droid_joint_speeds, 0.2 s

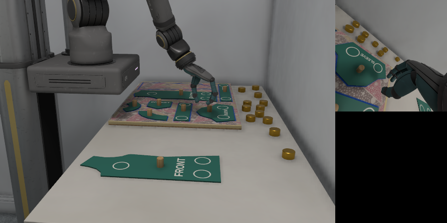R joints 47 34 41 142 38 -35 -42, 411 -30 74, 0 0 -100, 96 -27 0, 25, tips 12 21 104, 18 58 105, 3 58 105. Torso joints 566. Base. Camera 423 -1047 365, -11 94 -31, 99 12 0

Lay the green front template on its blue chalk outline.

[0.53, -0.16, -0.15, 0.04, -0.05, 0.10, 0.19, 0.69, 0.000, 0.000, 0.000, 0.000, 0.000, 0.000, 0.000, 0.000, 0.000, -0.003, 0.000, 0.000, 0.00]
